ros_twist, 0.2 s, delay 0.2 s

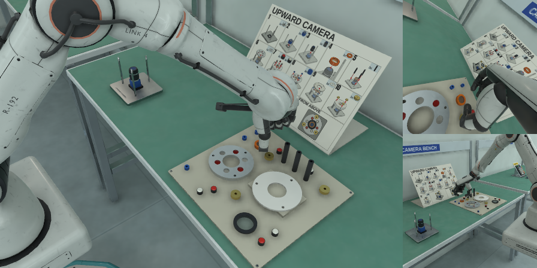R 712 -134 39, 10 -4 -99, 81 58 5, 26, tips 24 33 154, 24 99 156, 9 62 105, -14 57 94, -30 55 84. Camera 101 -565 720, 48 56 -68, 76 -65 0

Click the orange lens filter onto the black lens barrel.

twist: {linear: {x: 0.001, y: -0.001, z: -0.009}, angular: {x: 0.00, y: 0.00, z: 0.00}}
gripper: {position: 0.026}
thumb: {thumb_x: 0.000, thumb_y: 0.000, thumb_z: 0.000}
index: {index_x: 0.000, index_y: 0.000, index_z: 0.000}
middle: {middle_x: 0.000, middle_y: 0.000, middle_z: 0.000}
ring: {ring_x: 0.000, ring_y: 0.000, ring_z: 0.000}
little: {little_x: 0.000, little_y: 0.000, little_z: 0.000}
